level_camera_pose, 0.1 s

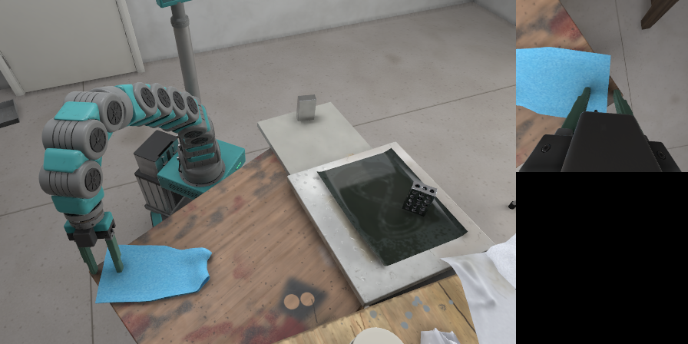R -338 713 369, 2 97 -26, -100 1 -6, 44. Camera 1508, -1 74 67, 100 1 0
R415678342502597474400501494044

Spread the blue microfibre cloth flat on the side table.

R416678342502597474400501494044
